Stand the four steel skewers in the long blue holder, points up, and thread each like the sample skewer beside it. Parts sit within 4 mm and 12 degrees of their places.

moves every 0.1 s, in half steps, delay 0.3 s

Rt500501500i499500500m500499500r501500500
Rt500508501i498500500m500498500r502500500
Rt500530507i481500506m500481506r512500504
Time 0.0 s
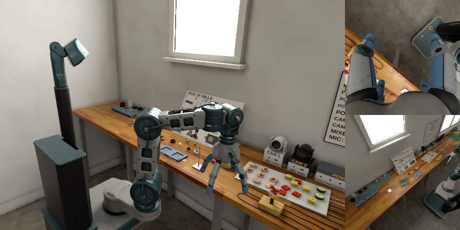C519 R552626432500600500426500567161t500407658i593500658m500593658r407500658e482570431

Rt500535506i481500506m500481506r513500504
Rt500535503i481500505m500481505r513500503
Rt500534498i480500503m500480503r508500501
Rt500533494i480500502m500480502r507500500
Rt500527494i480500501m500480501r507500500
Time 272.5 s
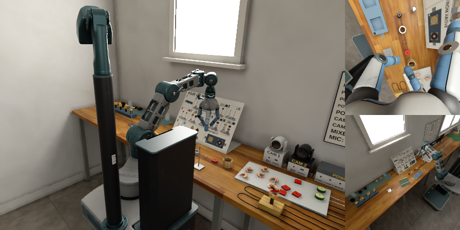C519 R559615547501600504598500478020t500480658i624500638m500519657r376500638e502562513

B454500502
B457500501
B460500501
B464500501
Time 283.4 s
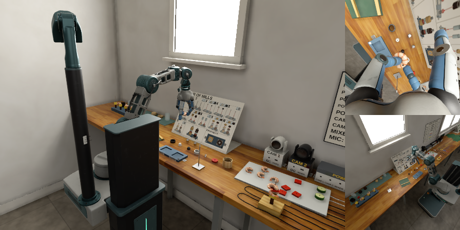C519 R519614598504600502592496461013t500483657i605500652m500515657r398500653e459559557

B575500498
B576500498
B577500497
B577499497
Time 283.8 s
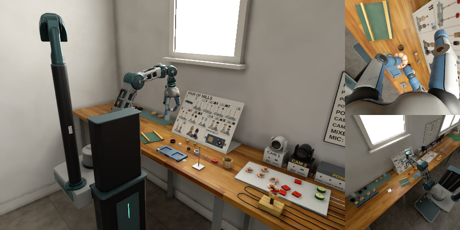C519 R494614623505600502592496461013t500483657i605500652m500515657r398500653e437559579

B576499497
B576500499
B576500500
B575500499
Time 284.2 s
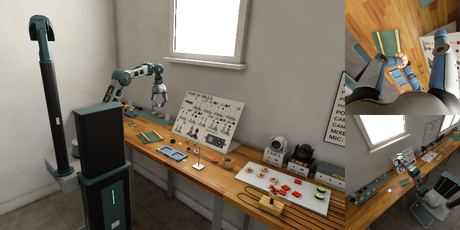C519 R471614645505600501591496460013t500483657i605500652m500515657r398500653e414559603

B574500498
B574500498
B573500497
B572500497
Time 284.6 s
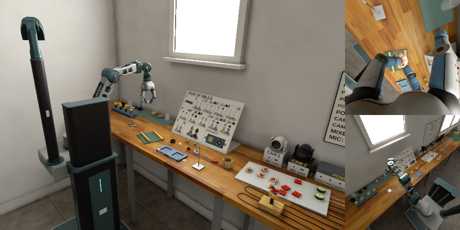C519 R451614666505600501591496460013t500483657i605500652m500515657r398500653e391559626

B570500497
B569500498
B567500498
B565500498
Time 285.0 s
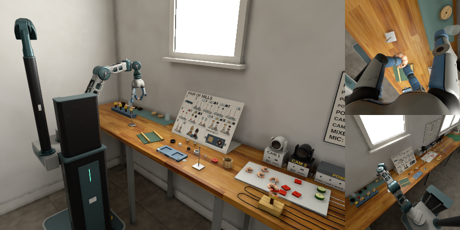C519 R427614690505600501591496459013t500483657i605500652m500515657r398500653e369559648

B563500498
B561500498
B559500498
B557500498
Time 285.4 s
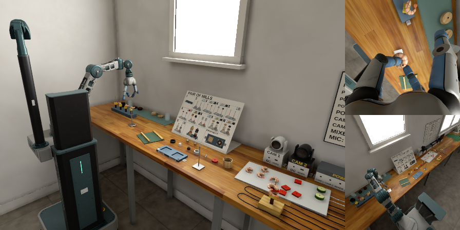C519 R410614708505600501591496459013t500483657i605500652m500515657r398500653e350559669

B554500498
B551500498
B549500499
B546500499
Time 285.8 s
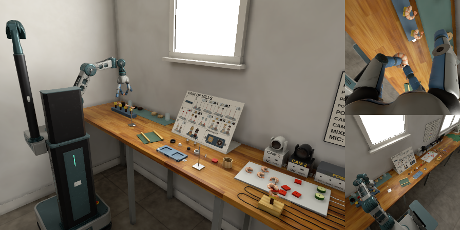C519 R391614728505600501591496458013t500483657i605500652m500515657r398500653e333559686

B543500499
B540500499
B536500499
B533500499
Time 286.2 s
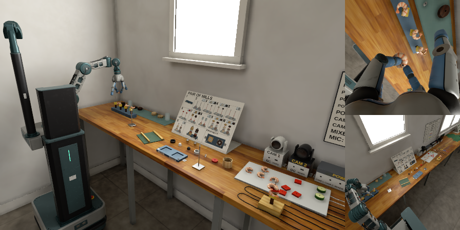C519 R378614742505600501591496458013t500483657i605500652m500515657r398500653e319559701

B530500499
B527500499
B523500499
B520500499
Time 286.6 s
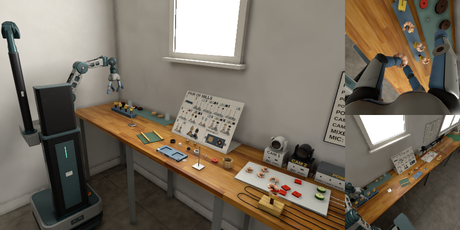C519 R368614753505600501590496457013t500483657i605500652m500515657r398500653e309559712

B516500500
B513500500
B509500500
B506500500
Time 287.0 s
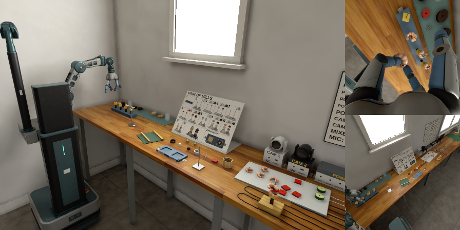C519 R362614759505600501590496457013t500483657i605500652m500515657r398500653e303559718

hold
hold
hold
R495510515498498506500
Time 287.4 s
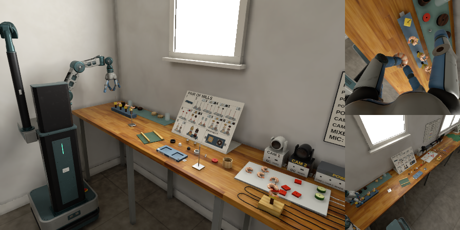C519 R360614761505600501590496457013t500483657i605500652m500515657r398500653e301559720

R489522534497494510500
R486534552498486508500
R482540565499474502500
R476542570500470500500
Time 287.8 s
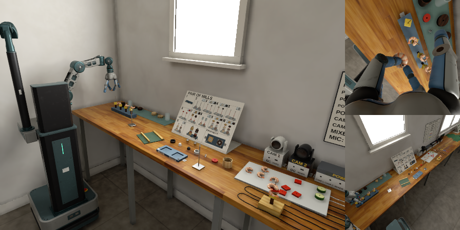C519 R359616764501600500591499459013t500483657i605500652m500515657r398500653e303560722

R478540562500472500500
R488530546500478500500
R489522536503484499500
R492514527503488499500
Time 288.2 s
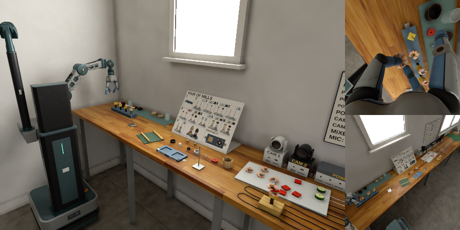C519 R355624776500600500597500475013t500483657i605500652m500515657r398500653e302568733

R494510519500492500500
hold
R502502501
hold
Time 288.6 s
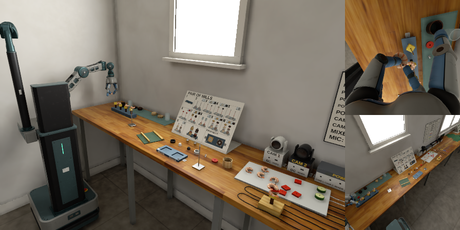C519 R353629784500600500599500486013t500483657i605500652m500515657r398500653e302572738

hold
hold
hold
hold
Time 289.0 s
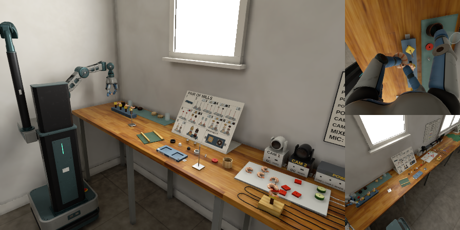C519 R353629784500600500599500487013t500483657i605500652m500515657r398500653e302573738

R513502512503500505500
R524506524504500508500
R532514525503500509500
R527516521503500509500
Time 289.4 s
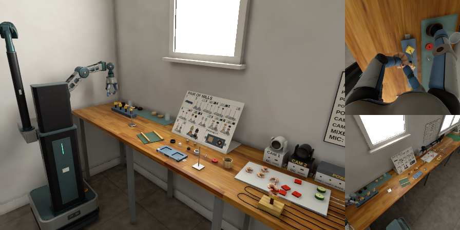C519 R354629785499600501599501486013t500483657i605500652m500515657r398500653e303574739

R515516513
R505518506
R499524504
R499532502502500501500
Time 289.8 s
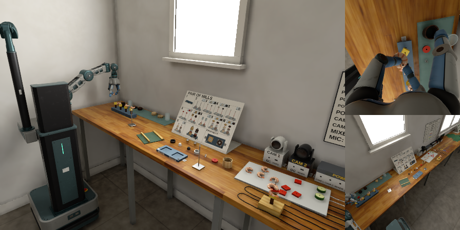C519 R359632789493600502599507486013t500483657i605500652m500515657r398500653e313583740

R500550500
R498560499
R497556501
R500546500
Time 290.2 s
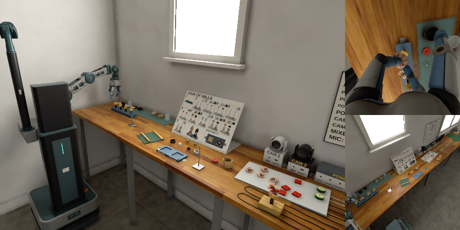C519 R359638789492600503599508486013t500483657i605500652m500515657r398500653e312588744

R501532498498500499500
R498522499
hold
hold
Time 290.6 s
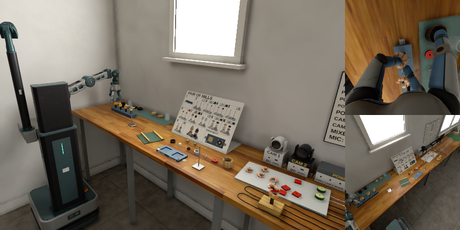C519 R359649789492600503599508486013t500483657i605500652m500515657r398500653e310596747

hold
hold
R500500500
Rt500502499m500497499
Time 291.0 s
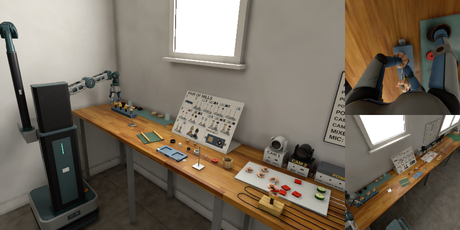C519 R358650789493600502599508487013t500483657i605500652m500515657r398500653e310597747

Rt500501500m500501500
Rt500498500m500502500
hold
hold
hold
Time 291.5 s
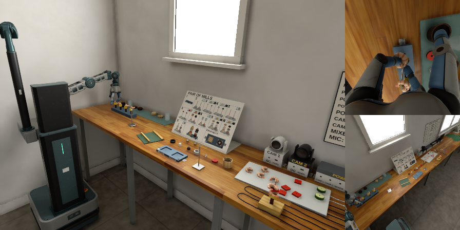C519 R359651789493600502599508487016t500482657i605500652m500517657r398500653e310597747

R500490500
R501470498
R505444491500498500500
R512424476500496500500i508500495m500501500r491500495
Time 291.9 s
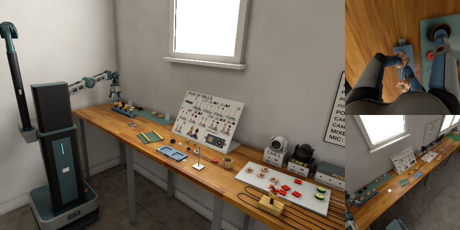C519 R359650789493600502599508487017t500481657i605500652m500517657r398500653e310597747

R522420457500490500500i513500491m500502500r488500493
R533430435501486498500r487500492
R542442421501484498500i510500492m500502501r488500492
R545450416501482498500i508500493r490500492
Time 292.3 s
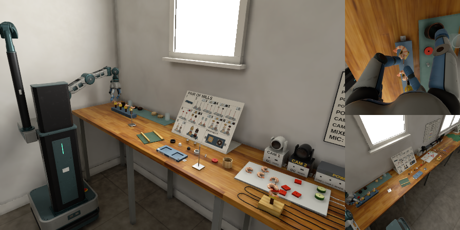C519 R361636785493600502599507490018t500481657i611500649m500518657r392500650e312584741

R546454414498480499500r492500493
R543456415498480499500e525452432
R539458422501482498500i502500498e524460436
R534462431501484498500e521474446
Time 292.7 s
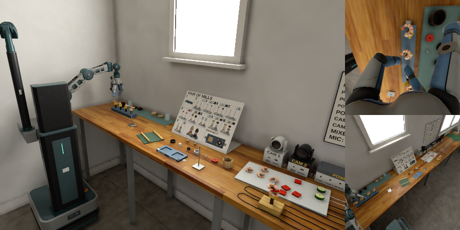C519 R371624766494600501600505505020t500481657i622500639m500520658r378500640e316573729

R528470444500488500500e518484457
R523476455498490499500e517490467
R519482466
R512488476500496500500
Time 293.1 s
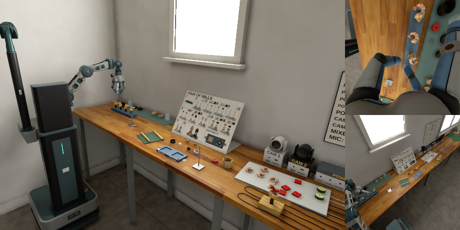C519 R378617752496600500599504516020t500481657i624500638m500520658r376500639e320567717

R509492486
hold
R500500500500500500500
R498500499
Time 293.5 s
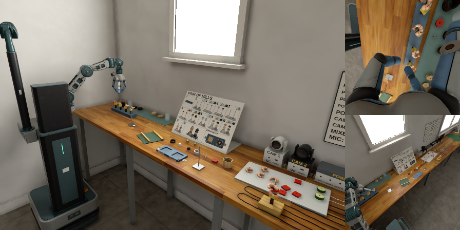C519 R380615748496600500598504519020t500481657i624500638m500520658r376500639e322566714

hold
hold
R499500502
B499500499
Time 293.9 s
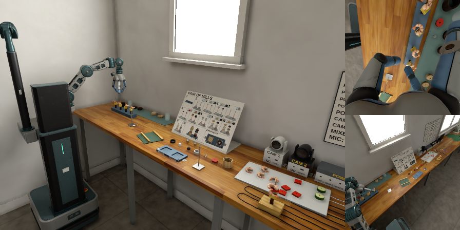C519 R380614747496600500598504519020t500481657i624500638m500520658r376500639e322566714

B495500500
B491500500
B488500501
B485500501
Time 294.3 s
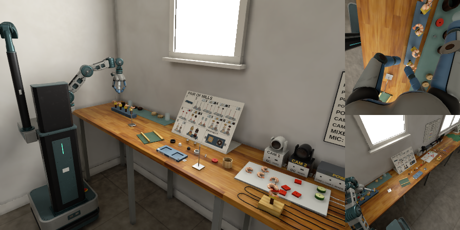C519 R381614747496600500598504519020t500481657i624500638m500520658r376500639e322566713

B481500501
B477500501
B473500501
B470500501
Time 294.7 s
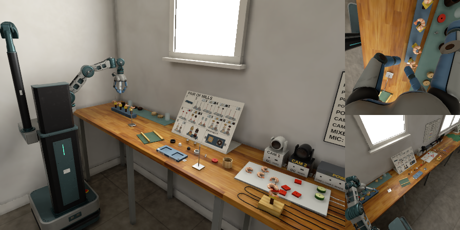C519 R385614743496600500598504519020t500481657i624500638m500520658r376500639e327566708

B467500502
B464500502
B461500502
B458500502
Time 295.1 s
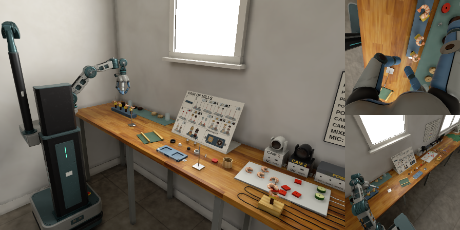C519 R394614733496600500598504519020t500481657i624500638m500520658r376500639e335566699

B455500502
B452500502
B449500502
B446500502
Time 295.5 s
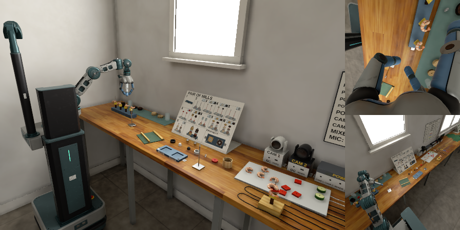C519 R407614719496600500598504520020t500481657i624500638m500520658r376500639e347566686

B444500503
B442500503
B439500503
B437500503
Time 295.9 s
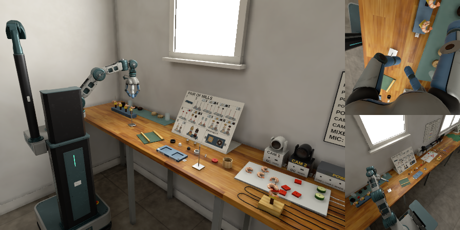C519 R421614705496600500598504520020t500481657i624500638m500520658r376500639e363566670

B435500503
B434500503
B432500503
B430500503
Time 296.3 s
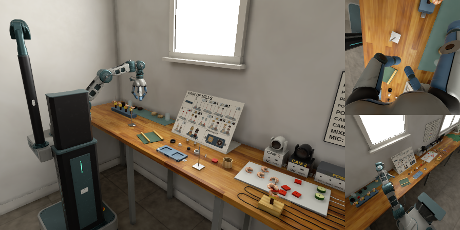C519 R442614684496600500598504521020t500481657i624500638m500520658r376500639e382566651

B428500503
B427499503
B427499504
B426500502
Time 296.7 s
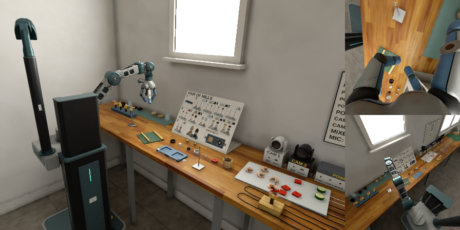C519 R460614665496600500597504522020t500481657i624500638m500520658r376500639e402566629

B425500501
B424500502
B424500503
B424500503
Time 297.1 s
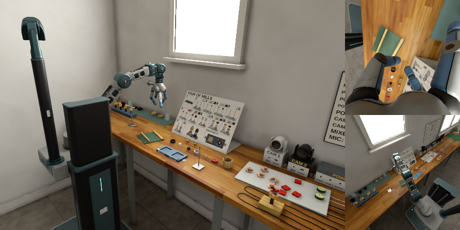C519 R482614644496600500597504523020t500481657i624500638m500520658r376500639e425566607

B424499504
B424499504
B424500502
B424500501
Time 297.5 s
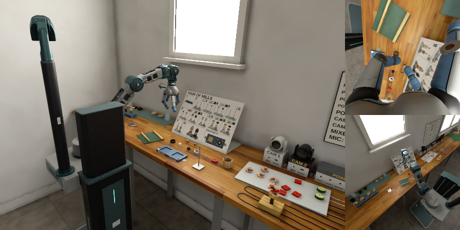C519 R507614619496600500597504524020t500481657i624500638m500520658r376500639e448566584

B425500503
B426499504
B427500503
B428500502
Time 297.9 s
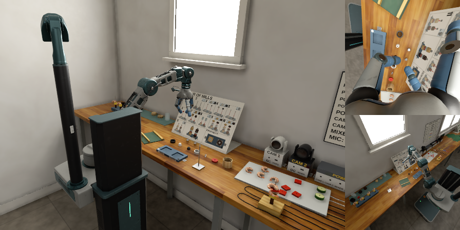C519 R531614597496600500597504525020t500481657i624500638m500520658r376500639e471566562

B429500502
B431500504
B432500503
B434500503
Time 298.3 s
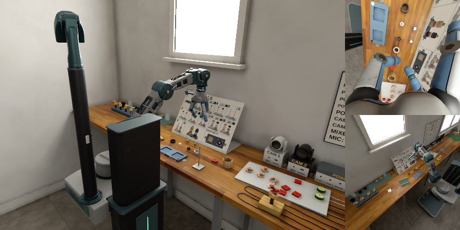C519 R550614579496600500597504525020t500481657i624500638m500520658r376500639e494566541

B436500503
B438500503
B440499503
B443499503
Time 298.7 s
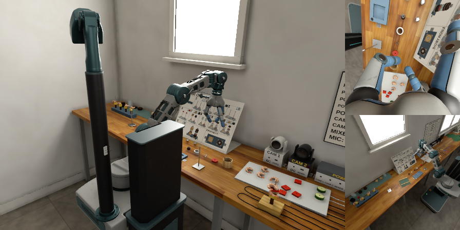C519 R570614560496600500596504526020t500481657i624500638m500520658r376500639e514566521

B445500501
B448500499
B450500501
B453500502
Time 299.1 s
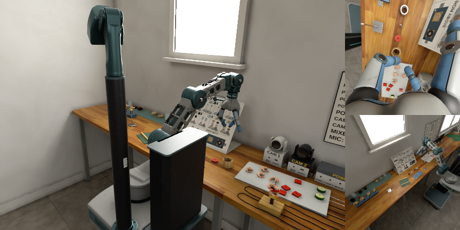C519 R588614544496600500596504527020t500481657i624500638m500520658r376500639e532566505

B456500502
B459500502
B462500502
B465500502
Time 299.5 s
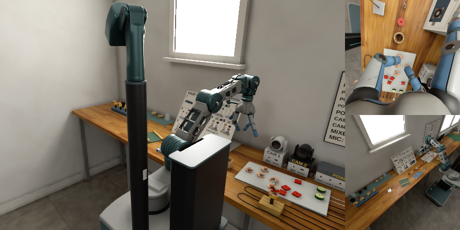C519 R604614529496600500596504528020t500481657i624500638m500520658r376500639e548566491

B468500501
B472500501
B476500501
B479500501
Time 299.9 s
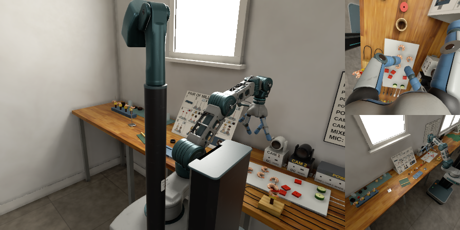C519 R614614520496600500596504528020t500481657i624500638m500520658r376500639e559566481

B482500501
B485500501
B489500500
B493500500
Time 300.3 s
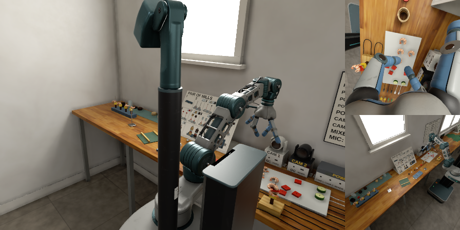C519 R621614514496600500596504528020t500481657i624500638m500520658r376500639e566566475

hold
hold
R501502498t500498501m500501500
R509514486500498500500t500488501m500511500
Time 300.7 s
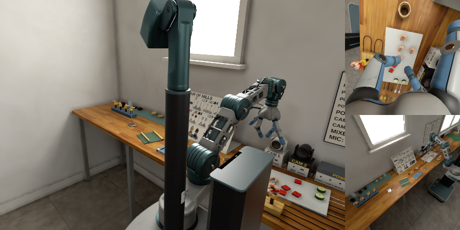C519 R623614512496600500596504528020t500481657i624500638m500520658r376500639e568566473

R522530469500494500500
R533550454501490498500t500492500
R544564440501486498500
R546572433499484497500
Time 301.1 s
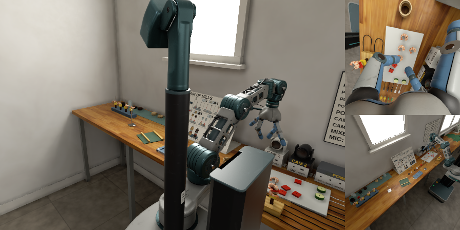C519 R625617509496600500595504530036t500472658i624500638m500527658r376500639e568566472

R548578427499484497500
R549578425499486496500
R548578427499486496500
R549576430499484496500
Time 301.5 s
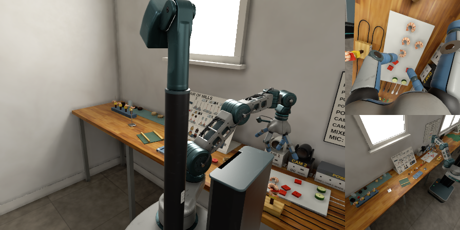C519 R635631496496600500592503540042t500470658i624500638m500531658r376500639e570575474

R550574428499486497500
R546568435499488497500
R539560443501488498500
R531548453501490498500
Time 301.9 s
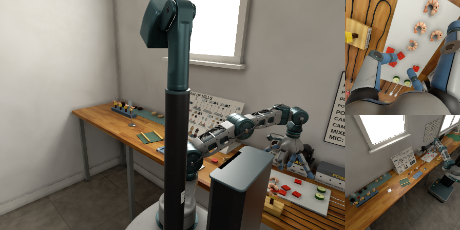C519 R646649479498600500586502551042t500470658i624500638m500531658r376500639e577590469

R526538464501492498500
R518526476
R511518485501498498500
hold
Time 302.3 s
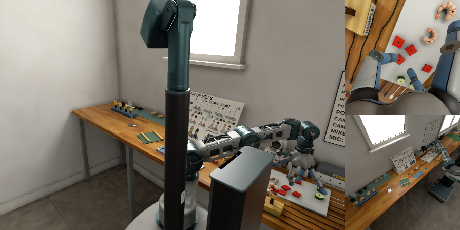C519 R652658471499600500583501556042t500470658i624500638m500531658r376500639e582601464

hold
hold
hold
hold
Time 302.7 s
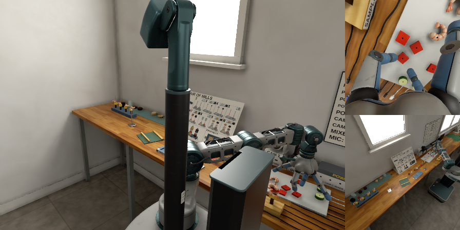C519 R654660469500600500582500557042t500470658i624500638m500531658r376500639e583605463

R501518498
R503534499498498499500
R502540501
R501536503
R500530500
